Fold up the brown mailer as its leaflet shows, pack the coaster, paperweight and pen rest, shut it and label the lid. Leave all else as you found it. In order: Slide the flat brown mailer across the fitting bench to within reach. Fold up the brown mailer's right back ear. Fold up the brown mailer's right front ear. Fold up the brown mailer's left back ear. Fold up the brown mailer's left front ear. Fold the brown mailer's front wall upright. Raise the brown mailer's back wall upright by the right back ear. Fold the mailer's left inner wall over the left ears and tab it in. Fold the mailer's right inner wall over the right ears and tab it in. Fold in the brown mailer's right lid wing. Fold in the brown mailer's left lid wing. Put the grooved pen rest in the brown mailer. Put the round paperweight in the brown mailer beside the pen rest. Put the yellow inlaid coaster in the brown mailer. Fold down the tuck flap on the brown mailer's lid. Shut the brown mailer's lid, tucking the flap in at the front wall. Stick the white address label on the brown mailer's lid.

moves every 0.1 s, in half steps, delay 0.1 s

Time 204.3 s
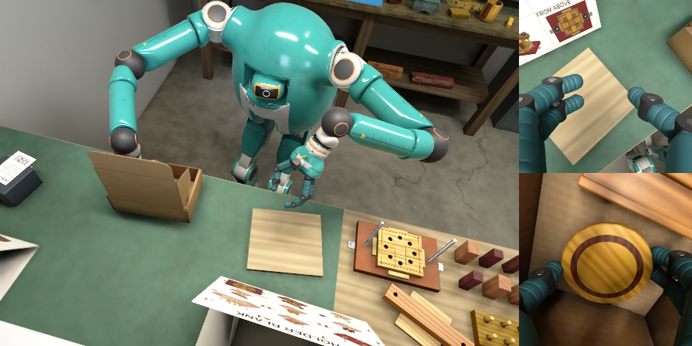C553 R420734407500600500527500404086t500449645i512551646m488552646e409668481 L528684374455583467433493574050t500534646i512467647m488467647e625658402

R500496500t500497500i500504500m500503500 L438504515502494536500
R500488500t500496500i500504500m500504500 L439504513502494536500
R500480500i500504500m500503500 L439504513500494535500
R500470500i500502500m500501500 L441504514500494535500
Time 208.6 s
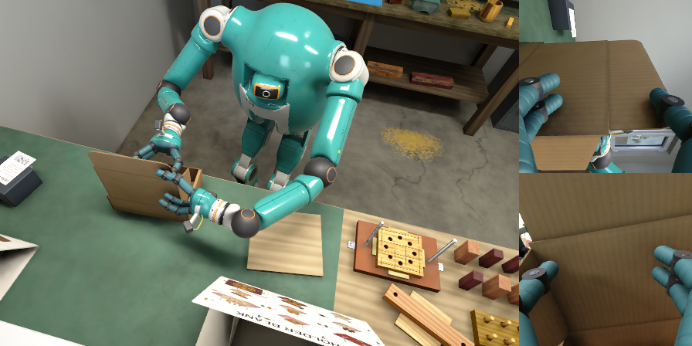C553 R440688390484502401402512516096t500443646i512556646m488556646e427717512 L451682376410502543501400508089t500554646i512447647m488448647e558692401

L505494524486502501500
L504494528482502503500
L504496528476504505500
L504496525470506503500
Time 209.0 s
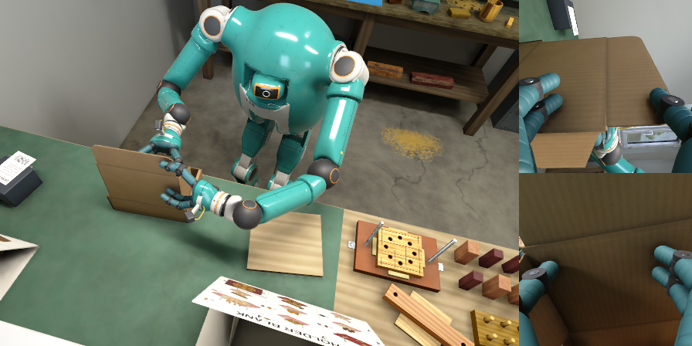C553 R440688390484502401402512516096t500443646i512556646m488556646e427717512 L452681381410506544503402520089t500554646i512447647m488448647e561694401

L503498523468508502500
L501500522467510501500
L501506522465512500500
L500510523465512500500
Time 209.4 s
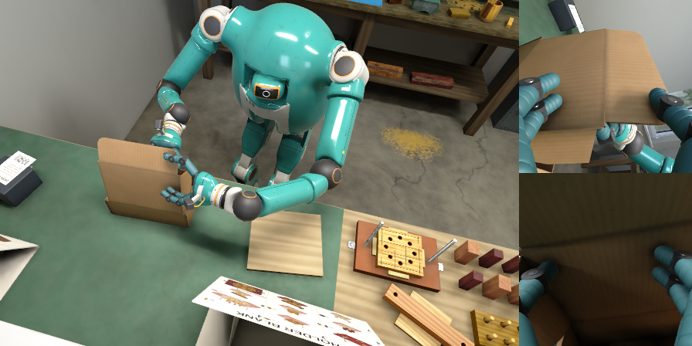C553 R440688391484502401402512516096t500443645i512556646m488556646e427717513 L453681385412515546507410543089t500553646i512447647m488447647e562693400

L500516523467512497500t500502500
L499520521468512495500m500499500
Rt500501500 L499524521468514495500
L498528520471514494500
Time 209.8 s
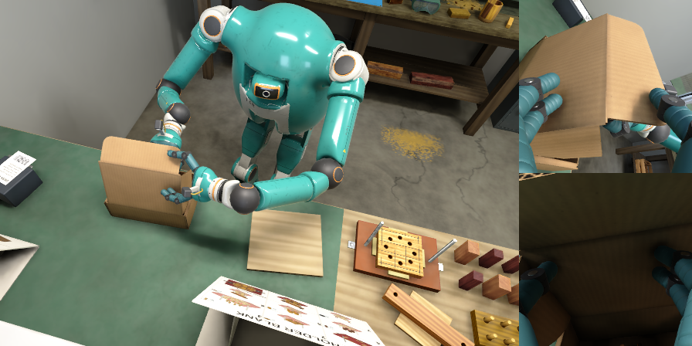C553 R441688391485502401402512515097t500442645i512556646m488556646e426717514 L454684387416528547510423563089t500554646i512447647m488447646e562690398

L498528515479510492500
Rt500502501 L500526512488508493500
Ri500500501 L499520509493506496500
L499514509m500502501
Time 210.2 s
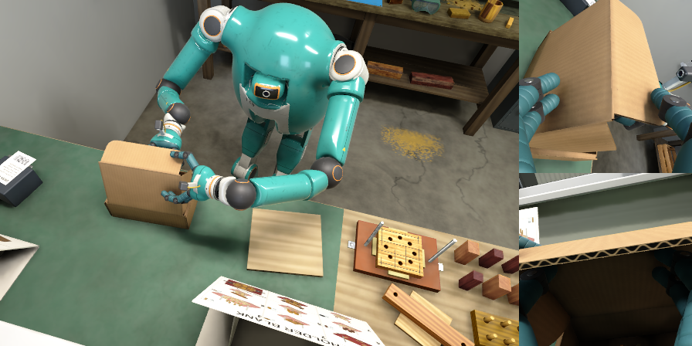C553 R441688391485502401402512515097t500442645i512556646m488556646e426717514 L454687389420537548512432573092t500555645i512447647m488445646e561688397

Lm500503501
Rt500503501 Lm500504501
L500512507501500498500t500499500m500505501
R497498494488502500500 L502516508497498498500
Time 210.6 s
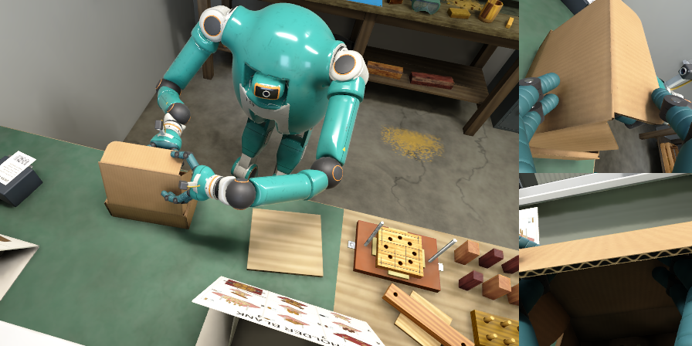C553 R441688391485502401402512515097t500442646i512556647m488556646e426717513 L454687389421538548513433574093t500556645i512447647m488444646e561688397

R498502492480502502500i500500499 L507522509491498499500t500498500m500506501
R496510491478504501500 L506526506492500498500
R497518494478504501500 L502530501496502495500m500506501
R497538505493504500500e539524521 L498532496t500497500m500507501
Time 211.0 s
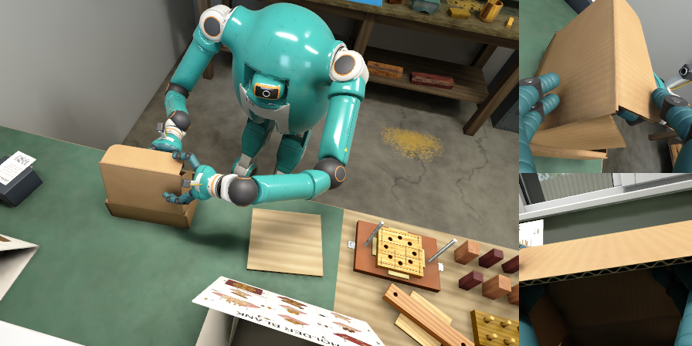C553 R441689391485488402402512514097t500442646i512556646m488556646e433722516 L455690389420540544512438578093t500556645i512447647m488445646e564689397

R496550519507502500500t500503500e505506531 L498530492
R495542536516500500500t500500499 L499526490502502497500t500494501
R495534553521500503500t500499499 L499526490503502495500t500492501m500504501
R491530567522498506500 L498520492505502496500m500503501
